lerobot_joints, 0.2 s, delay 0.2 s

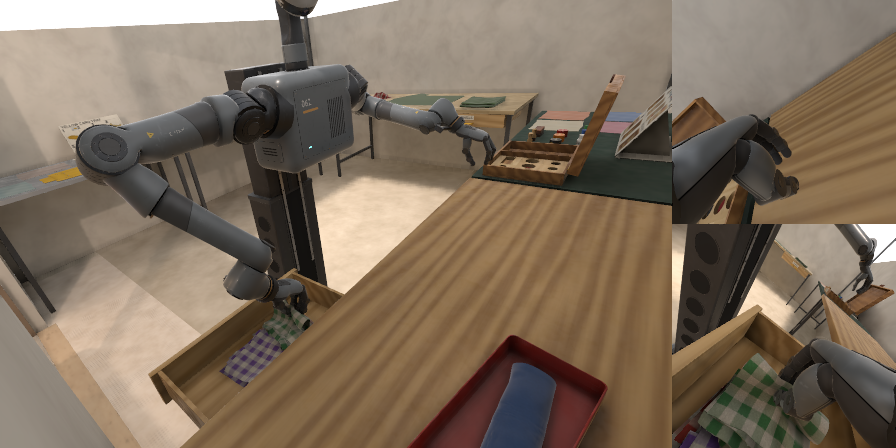R joints -26 93 -37 128 114 -24 -98, 174 -286 755, 1 6 -100, 6 100 6, 1, tips 17 39 122, 24 56 124, 6 57 124, -13 51 121. L joints -48 59 21 132 32 -39 39, 410 472 963, 21 3 -98, -96 -19 -21, 28, tips 17 -25 124, 26 -69 125, 6 -69 125, -15 -69 121. Torso joints 705. Base. Camera 749 -716 1379, -58 66 -47, 78 61 -11
{"right_j1.pos": -26.1, "right_j2.pos": 92.5, "right_j3.pos": -36.9, "right_j4.pos": 128.5, "right_j5.pos": 114.3, "right_j6.pos": -23.8, "right_j7.pos": -98.1, "right_grip.pos": 1, "right_thumb_x.pos": 17.2, "right_thumb_y.pos": 39.1, "right_thumb_z.pos": 122.0, "right_index_x.pos": 24.3, "right_index_y.pos": 56.1, "right_index_z.pos": 124.4, "right_middle_x.pos": 5.6, "right_middle_y.pos": 56.6, "right_middle_z.pos": 124.2, "right_ring_x.pos": -13.0, "right_ring_y.pos": 51.3, "right_ring_z.pos": 120.8, "left_j1.pos": -48.0, "left_j2.pos": 58.8, "left_j3.pos": 21.0, "left_j4.pos": 132.0, "left_j5.pos": 32.1, "left_j6.pos": -39.0, "left_j7.pos": 38.5, "left_grip.pos": 29, "left_thumb_x.pos": 16.9, "left_thumb_y.pos": -24.6, "left_thumb_z.pos": 123.6, "left_index_x.pos": 25.5, "left_index_y.pos": -68.8, "left_index_z.pos": 124.7, "left_middle_x.pos": 5.6, "left_middle_y.pos": -69.1, "left_middle_z.pos": 124.7, "left_ring_x.pos": -14.6, "left_ring_y.pos": -69.3, "left_ring_z.pos": 121.1, "t1.pos": 705.5, "forward.pos": 0.0, "left.pos": 0.0, "turn_left.pos": 0.0}

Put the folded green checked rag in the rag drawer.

{"right_j1.pos": -32.9, "right_j2.pos": 98.6, "right_j3.pos": -27.7, "right_j4.pos": 129.8, "right_j5.pos": 129.6, "right_j6.pos": -25.0, "right_j7.pos": -108.6, "right_grip.pos": 0, "right_thumb_x.pos": 18.3, "right_thumb_y.pos": 49.2, "right_thumb_z.pos": 118.6, "right_index_x.pos": 23.4, "right_index_y.pos": 48.5, "right_index_z.pos": 122.0, "right_middle_x.pos": 5.6, "right_middle_y.pos": 52.9, "right_middle_z.pos": 122.6, "right_ring_x.pos": -13.1, "right_ring_y.pos": 51.7, "right_ring_z.pos": 120.8, "left_j1.pos": -48.0, "left_j2.pos": 58.8, "left_j3.pos": 21.0, "left_j4.pos": 132.0, "left_j5.pos": 32.1, "left_j6.pos": -39.0, "left_j7.pos": 38.5, "left_grip.pos": 29, "left_thumb_x.pos": 16.8, "left_thumb_y.pos": -24.7, "left_thumb_z.pos": 123.6, "left_index_x.pos": 25.3, "left_index_y.pos": -68.8, "left_index_z.pos": 124.7, "left_middle_x.pos": 5.6, "left_middle_y.pos": -69.0, "left_middle_z.pos": 124.7, "left_ring_x.pos": -15.0, "left_ring_y.pos": -69.6, "left_ring_z.pos": 121.3, "t1.pos": 705.5, "forward.pos": 0.0, "left.pos": 0.0, "turn_left.pos": 0.0}
